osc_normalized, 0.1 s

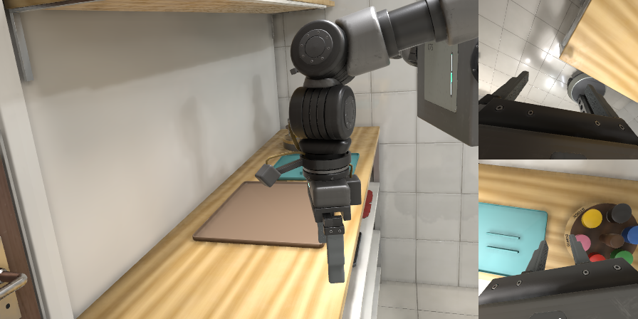R 412 -693 183, 34 2 -94, 8 -100 0, 42. L 480 540 182, 0 0 -100, 0 -100 0, 110. Base. Camera 549 1155 504, 8 -96 -27, -99 -5 -10

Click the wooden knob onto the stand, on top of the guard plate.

[0.014, 0.143, 0.005, 0.000, 0.000, 0.000, 0.24, 0.000, 0.000, 0.000, 0.000, 0.000, 0.000, -1.00, 0.000, 0.000, 0.000]
